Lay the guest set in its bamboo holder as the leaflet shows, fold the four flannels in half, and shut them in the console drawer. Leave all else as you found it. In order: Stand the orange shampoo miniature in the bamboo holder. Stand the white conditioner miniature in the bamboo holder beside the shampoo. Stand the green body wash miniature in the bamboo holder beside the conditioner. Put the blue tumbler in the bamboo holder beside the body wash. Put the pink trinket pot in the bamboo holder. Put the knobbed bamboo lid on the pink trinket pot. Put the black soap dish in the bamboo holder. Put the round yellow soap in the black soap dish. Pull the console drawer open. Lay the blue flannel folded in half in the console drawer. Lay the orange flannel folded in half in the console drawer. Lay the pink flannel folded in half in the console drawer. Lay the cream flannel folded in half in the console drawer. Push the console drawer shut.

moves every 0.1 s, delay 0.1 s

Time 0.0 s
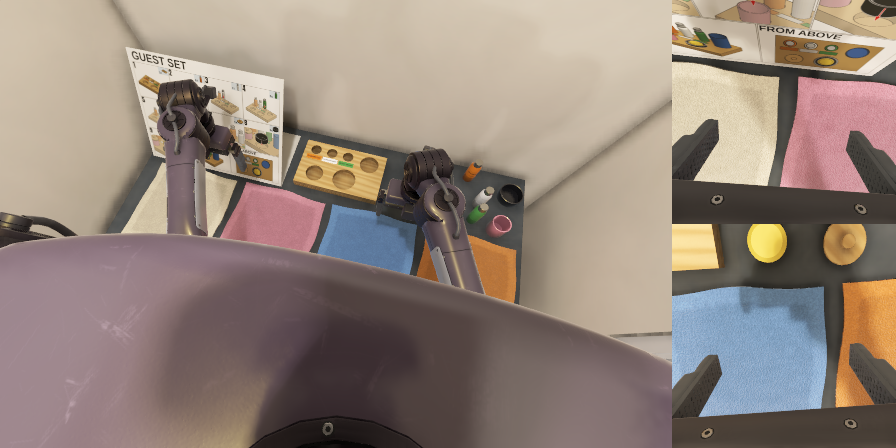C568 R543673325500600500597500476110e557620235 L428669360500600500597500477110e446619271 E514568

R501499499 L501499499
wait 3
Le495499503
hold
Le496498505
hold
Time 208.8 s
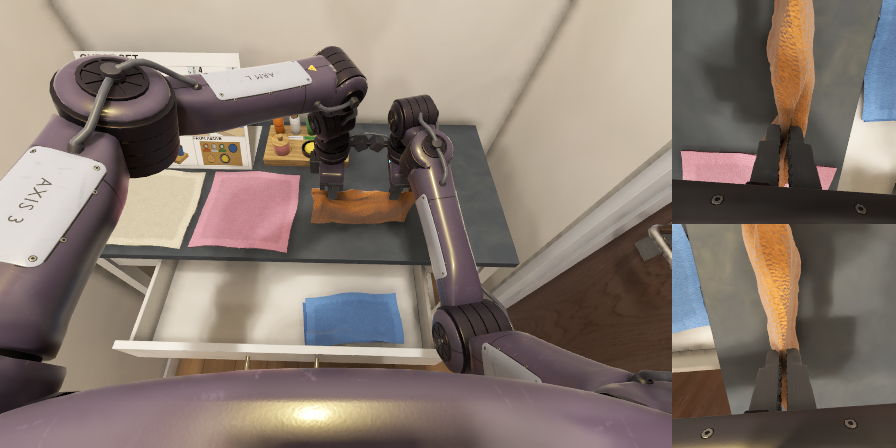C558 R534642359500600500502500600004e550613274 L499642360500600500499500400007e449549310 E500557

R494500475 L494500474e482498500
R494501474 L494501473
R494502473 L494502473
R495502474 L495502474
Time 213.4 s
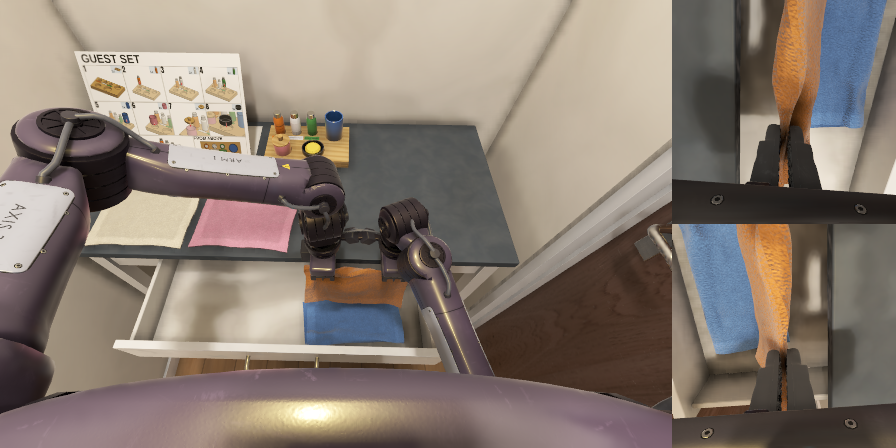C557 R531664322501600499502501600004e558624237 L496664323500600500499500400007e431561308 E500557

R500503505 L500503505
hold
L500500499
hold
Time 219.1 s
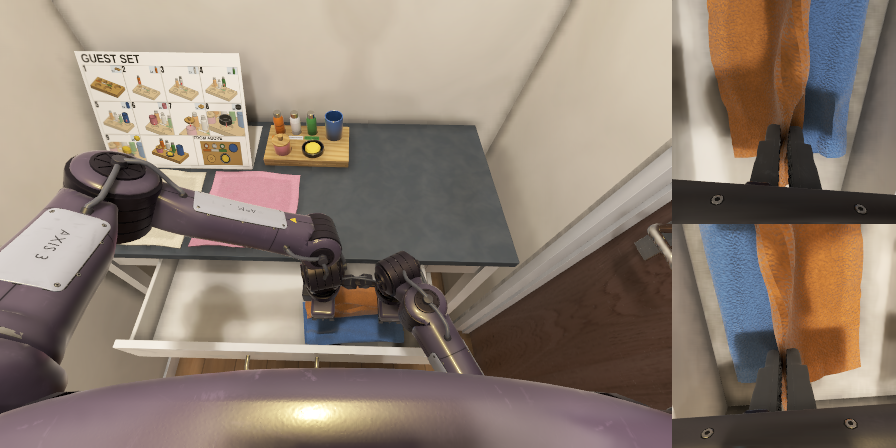C557 R530685307501600500502500600004e565622224 L495685308500600500499500400007e434574306 E500557

R500509489 L499508489
R500508490 L500508489
R500507490 L500507490
R500505492 L499505493
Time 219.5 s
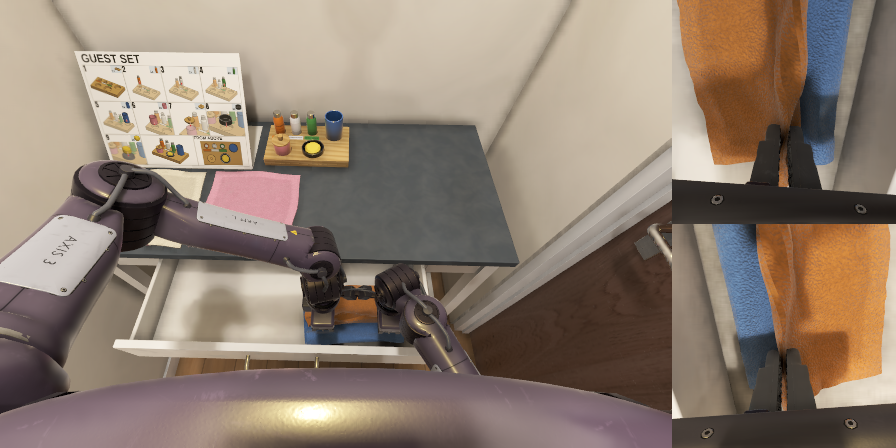C557 R531689302501600500502500600004e568621221 L495689303500600500499500400007e435577305 E500557

R500504494 L499504495
L499502497
hold
hold
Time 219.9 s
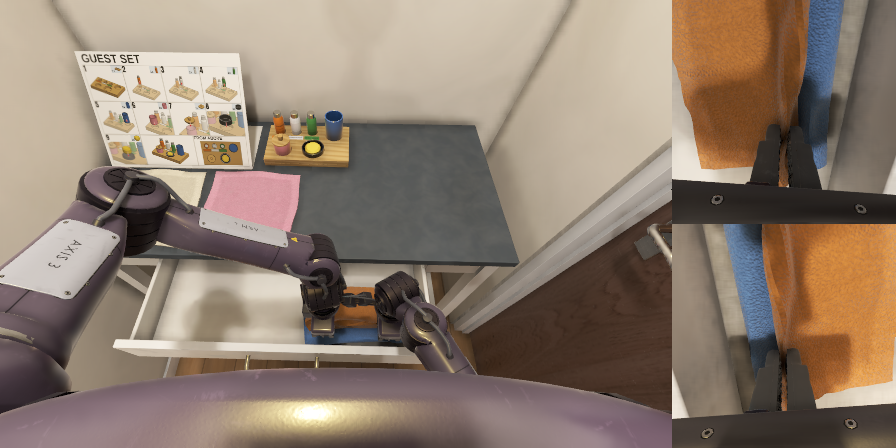C557 R531692300501600500502500600004e569621219 L495691301500600500499500400007e435579304 E500557

R500499499500500500520 L499499499500500500517
hold
hold
hold
hold
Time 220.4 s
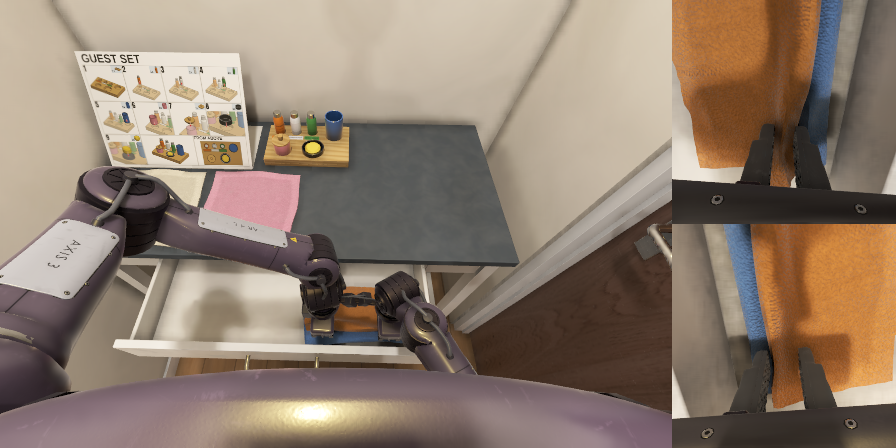C557 R531691300501600500502500600024e569621219 L495691301500600500499500400023e434579304 E500557

hold
hold
hold
R499499493 L501498493
R499497486 L501497486
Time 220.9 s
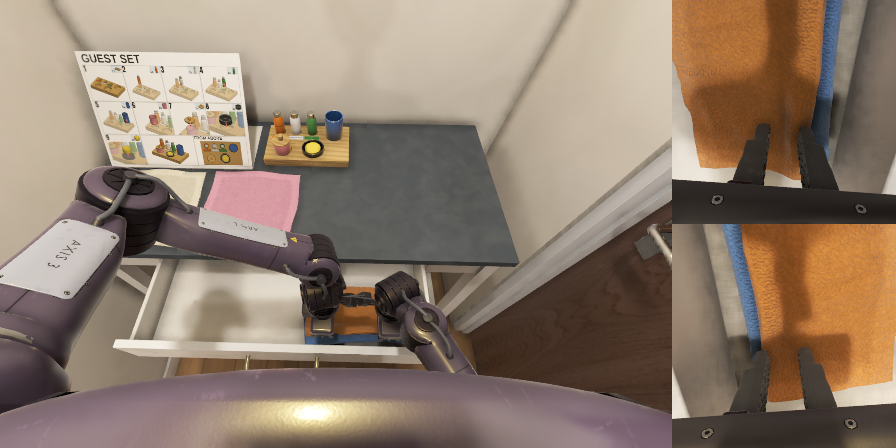C557 R531691300501600500502500600024e569621219 L495691301500600500499500400024e434579304 E500557

R499495483 L500495483
R500492484 L500492484
R500487490 L500487491
R500481497 L500481498e497489504
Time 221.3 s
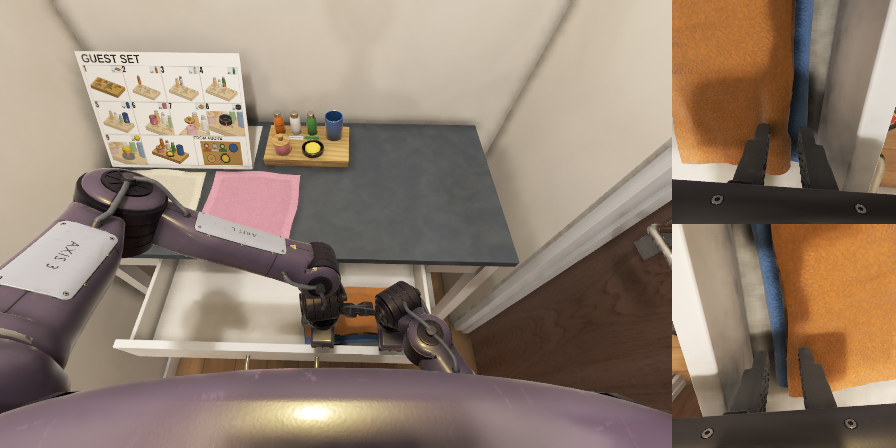C557 R530689294501600500502500600024e572619215 L496689295500600500499500400024e434579304 E500557

R500476502 L500476501e497485505
R500473503 L500474502e495485505
R500472503 L500473504e495485505
R499472503 L500472504e495483505
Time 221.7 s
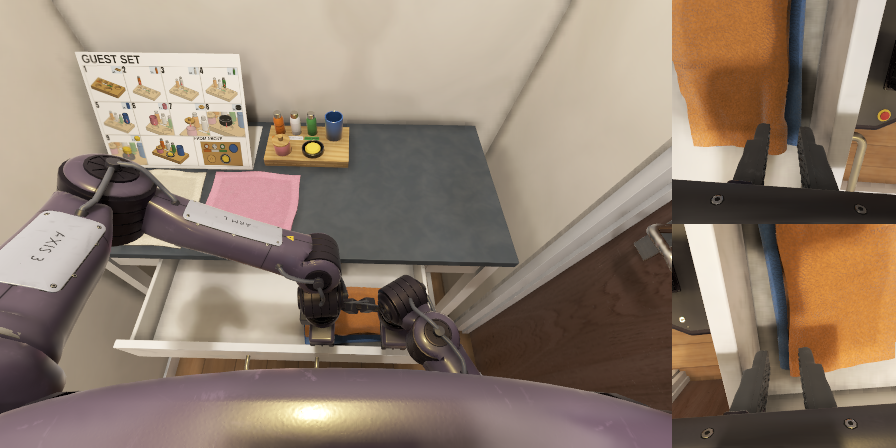C557 R531680294501600500502500600024e572619213 L496680295500600500499500400024e432574305 E500557

R499472504 L499472503
R500475504 L499475503
R500485502 L500485502
R500495500
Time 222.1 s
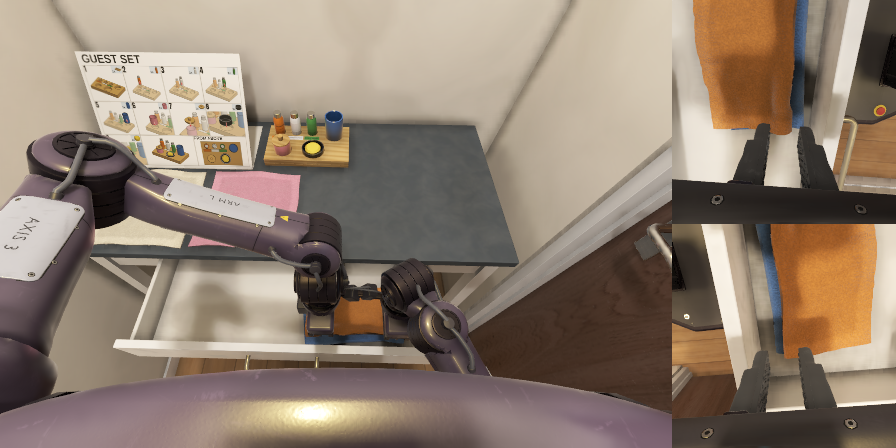C557 R530668296501600500502500600024e569619214 L495668297500600500499500400024e430567307 E500557

hold
hold
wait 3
R499500499
hold
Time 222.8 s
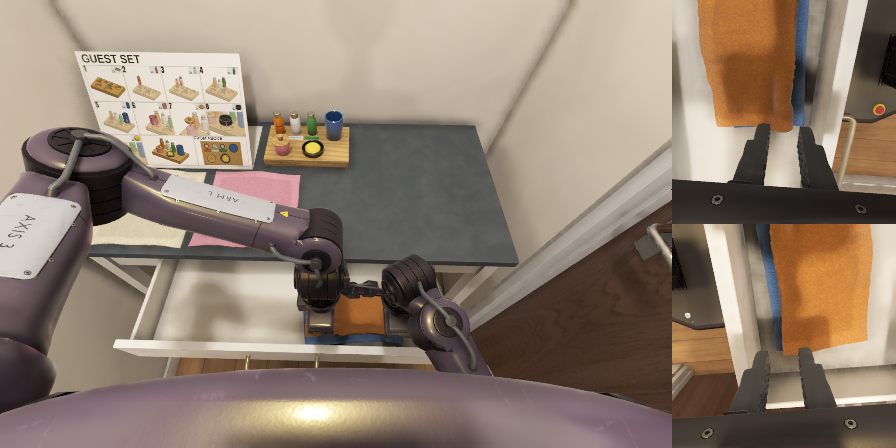C557 R531666296501600500502500600024e569619215 L496666297500600500499500400024e430566307 E500557

L499499499
hold
hold
R499498507 L499497507500500500503
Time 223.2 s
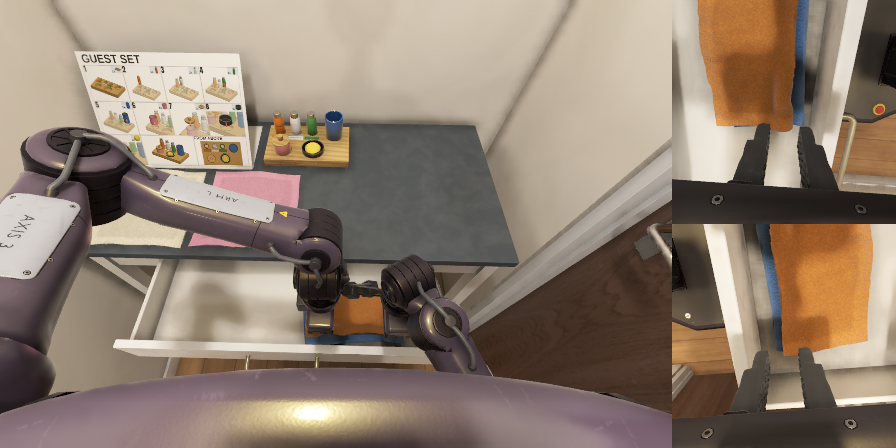C557 R530666296501600500502500600024e569620215 L495666297500600500499500400024e430566307 E500557

R498495515500500500505e493505515 L498495515500500500505
R496493524e490507523 L496494524
R496492530500500500508 L494492530500500500509
R495491534 L493491535
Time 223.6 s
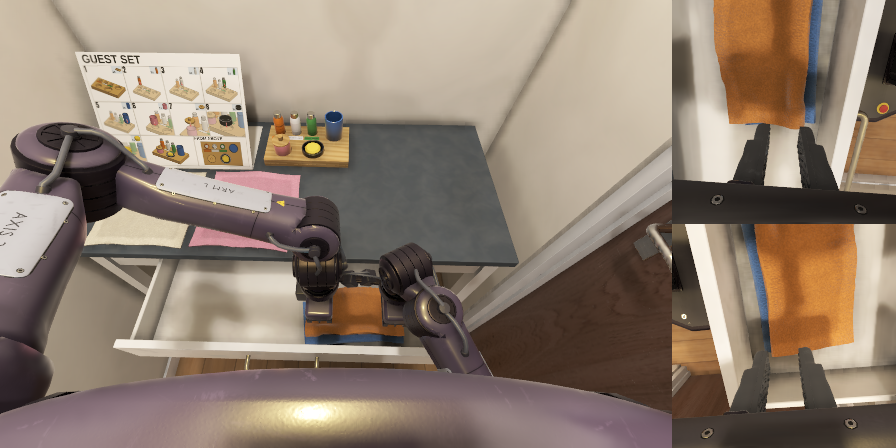C557 R529665302501600500502500600024e566622221 L494665304500600500499500400024e428564308 E500557

R495491536501500500504 L493492537500501500505
R495493538501501500500 L494493538
R495495538500501500504 L495495538501501500503
R495496538 L496497538e507492503
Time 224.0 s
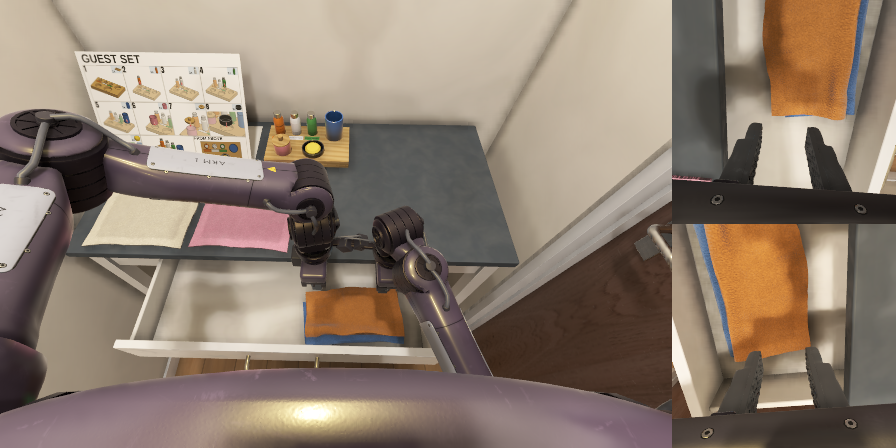C557 R527662318500600500502500600036e559624235 L491662320500600499498499400037e427560307 E500557

R495497538501501500504 L496498538500501500504
R495498538 L496498539
R495499538501501501503 L496499539501501500504
R495499538 L496499538
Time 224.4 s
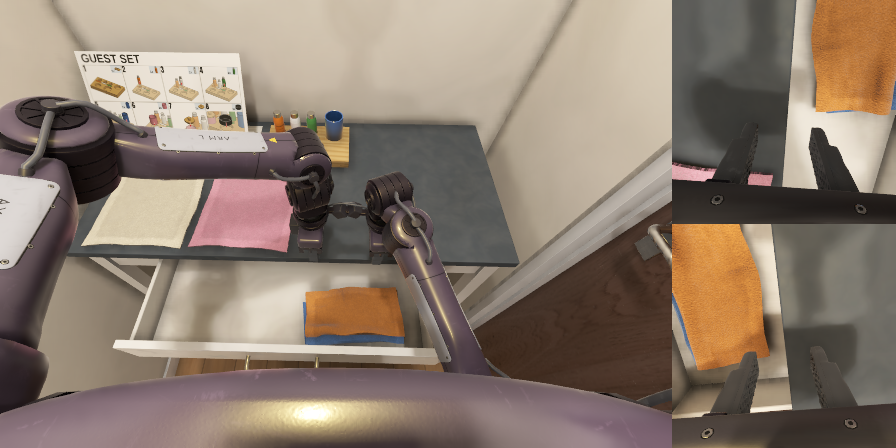C557 R525661336500600500504500600044e554622251 L489661337500600499496499400044e430558308 E500557

R495498538501501500504 L495499538500501500504
R495498538 L495499539
R495499537501501500503 L496500538501501500503
R496499536 L496499536
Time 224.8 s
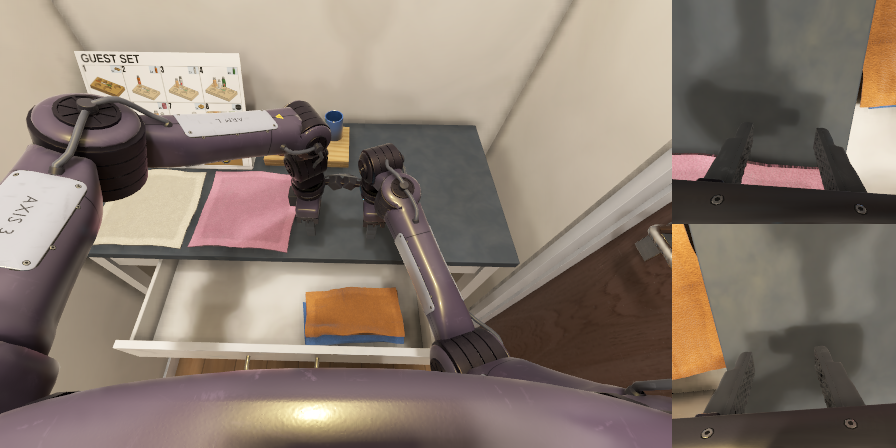C558 R522661353500600500505500600051e549617267 L487661355500600499495499400052e439558310 E500557

R496498532 L496499532
R497498525 L497499525
R498499517 L498499517
R499499508 L499498508
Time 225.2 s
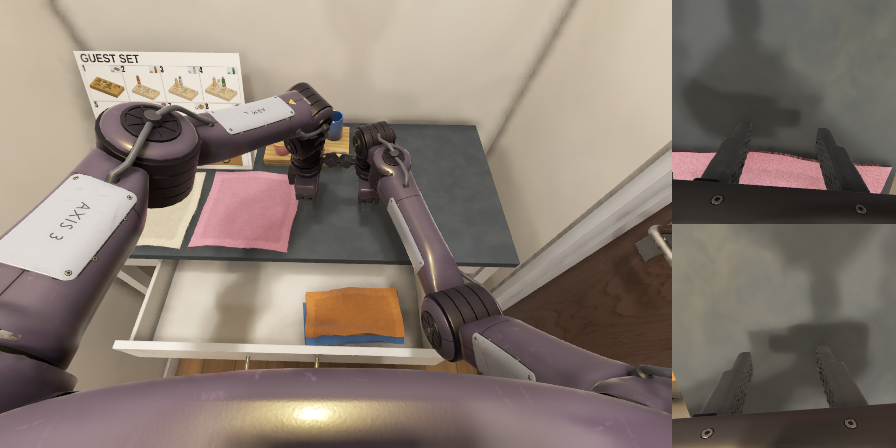C558 R520661367500600500505500600054e546609280 L485661369500600499494499400055e452561309 E500557

R500498501500500500503 L499498500
hold
hold
hold
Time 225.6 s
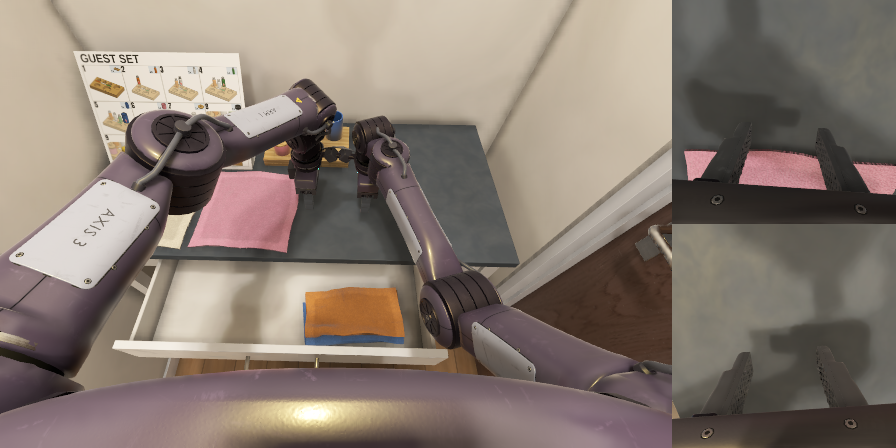C558 R519660370500600500505500600054e546607282 L485661372500600500494500400055e457562308 E500557

R500500499500500500503
hold
hold
hold
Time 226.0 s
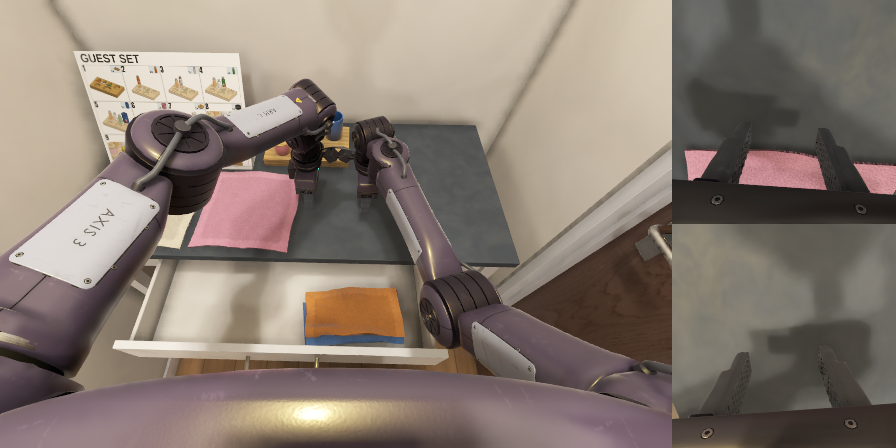C558 R519661370500600500505500600057e546607282 L485661372500600500494500400055e457562308 E500557

hold
hold
L499498495
R501498498
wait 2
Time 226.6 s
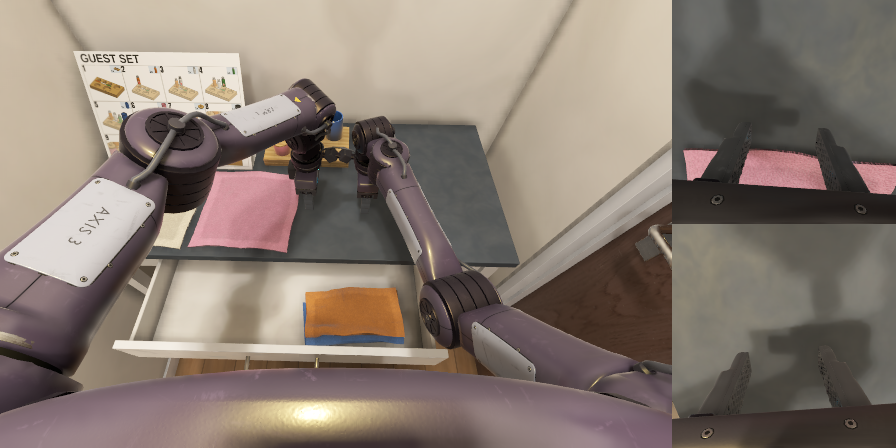C558 R519660370500600500505500600057e546607282 L485661372500600500494500400055e456562309 E500557

hold
B500504500
B500513500
R498499499 B500525500
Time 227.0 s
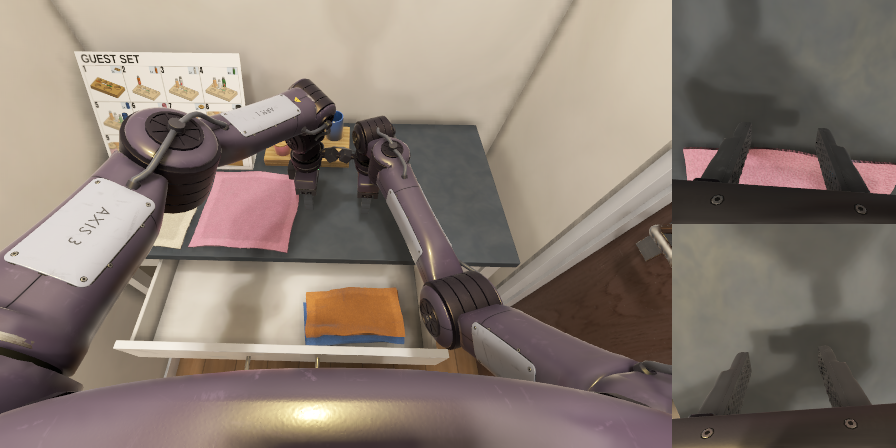C558 R519660370500600500505500600057e545607282 L484661372500600500494500400055e455562309 E500557

B500537500
B501547500
B501553500
B501557500
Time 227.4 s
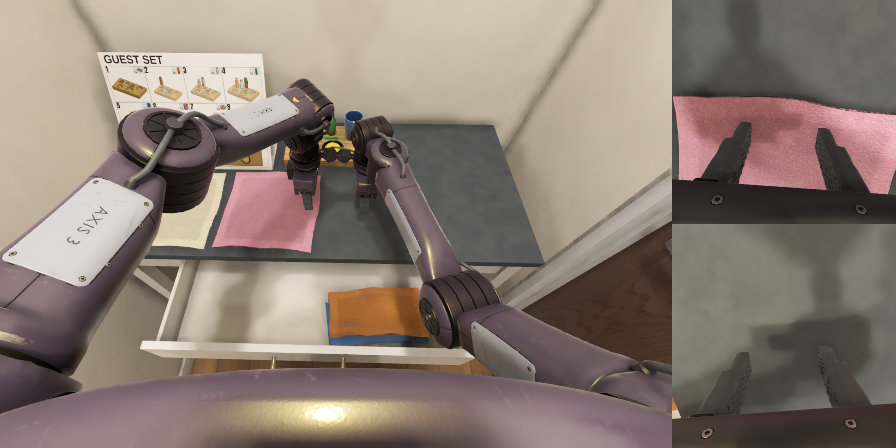C558 R519660370500600500505500600057e548606283 L484661372500600500494500400055e458562309 E500557

B500558500
B500557500
B500554500
B501549500
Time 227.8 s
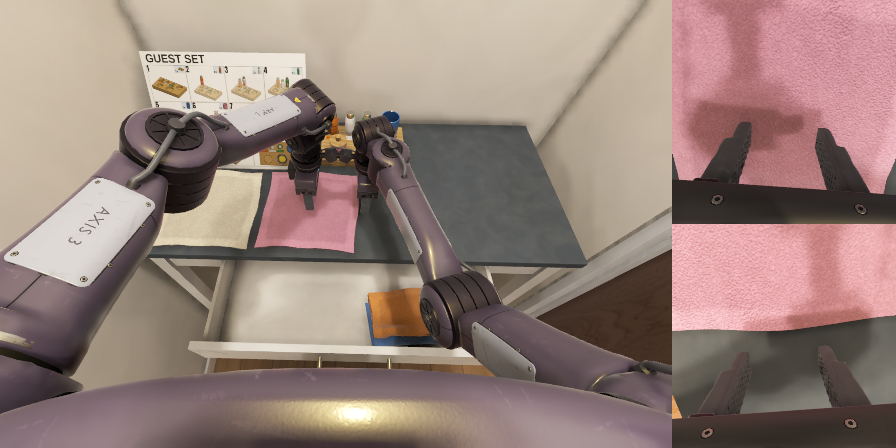C558 R520660370500600500505500600057e549607282 L485661372500600500494500400055e459562309 E500557

B501541500
L501499497 B501531500
B500519499
B500508499
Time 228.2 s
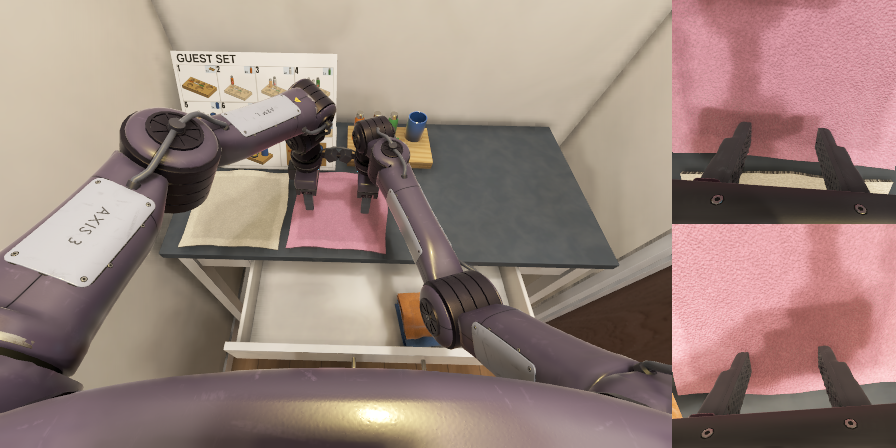C558 R520660370500600500505500600057e549607282 L486661372500600500494500400055e459562308 E500557

hold
hold
hold
hold
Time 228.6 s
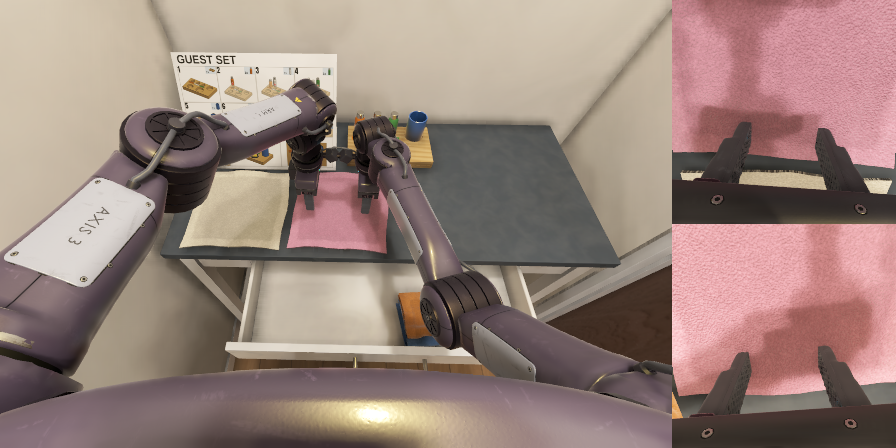C558 R519660370500600500505500600057e545607282 L485660372500600500494500400055e455562309 E500557

hold
hold
hold
hold
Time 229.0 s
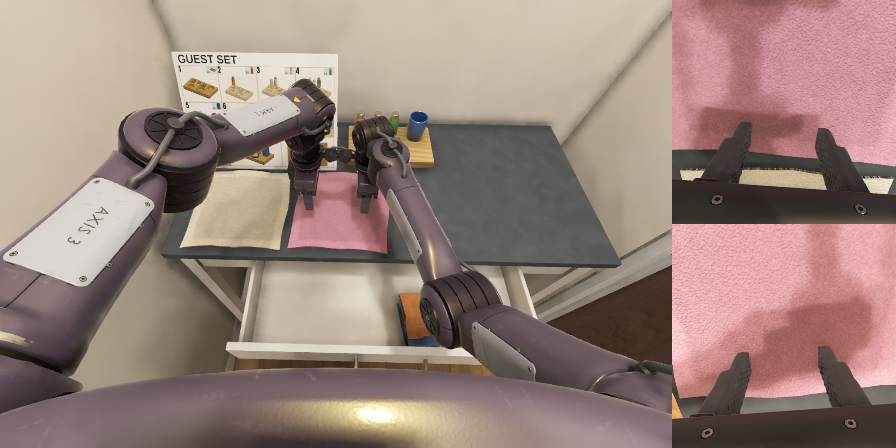C558 R520660370500600500505500600057e546607282 L485661372500600500494500400055e456562309 E500557

R503505499 L502504498
R505511500 L503511498
R507514500 L504513498
R507513500 L504511498
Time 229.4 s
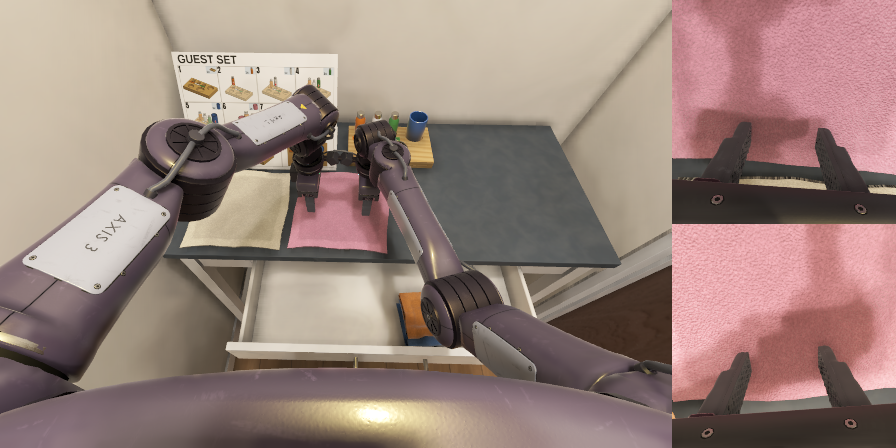C558 R521664370500600500505500600057e546607283 L486664372500600500494500400055e460565308 E500557

R504510499 L502508498e518512492
R501506499 L500505497e507506496
R500504499 L498504496e502504498
R499504499 L498504495e501504498
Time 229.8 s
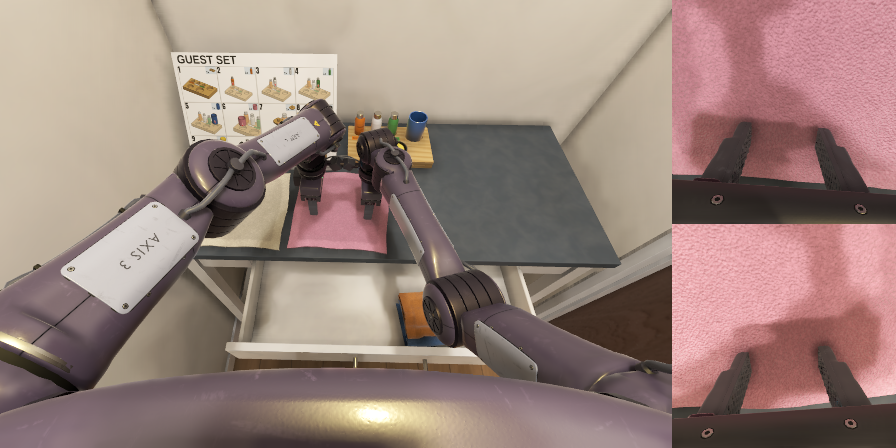C558 R522668371500600500505500600057e547607283 L487668373500600500494500400055e466569305 E500557

Le501503499
R500500499 L499499496
hold
hold
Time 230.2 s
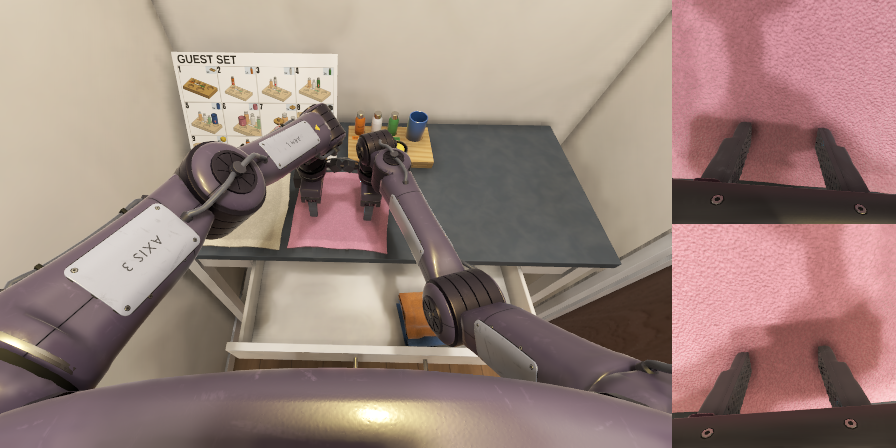C558 R522669371500600500505500600057e547606283 L487669373500600500494500400055e467570304 E500557

hold
hold
L498498496
hold
hold
L498498495
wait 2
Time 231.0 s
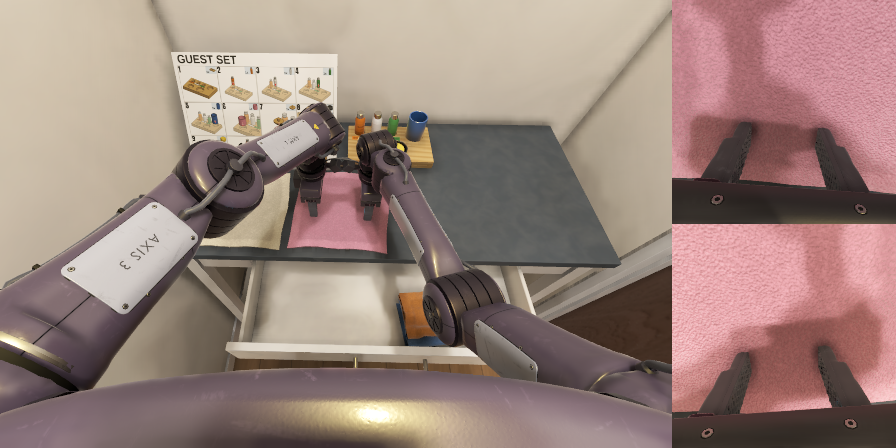C558 R522669371500600500505500600057e547606283 L487669373500600500494500400055e466570305 E500557

L499499496
R500501498 L499501496
R500502498 L499502496
L499502496
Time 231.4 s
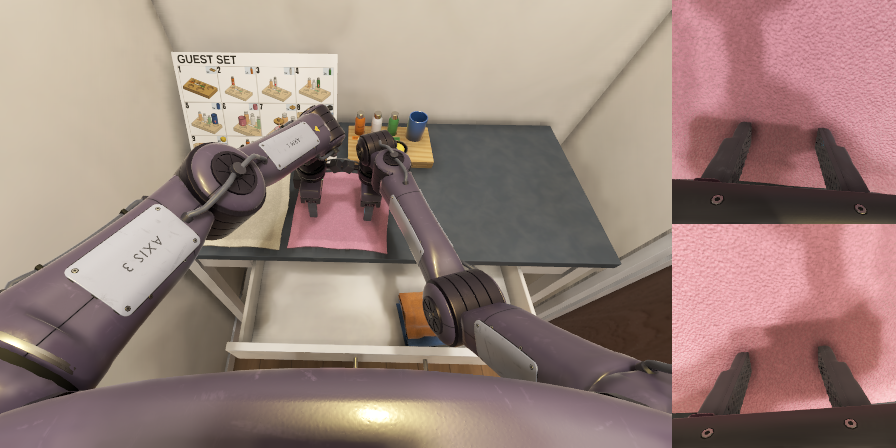C558 R522670371500600500505500600057e547606283 L487670373500600500494500400055e467570304 E500557

R500501499500501500497 L499502496
R500502499
R500502499
R500503499
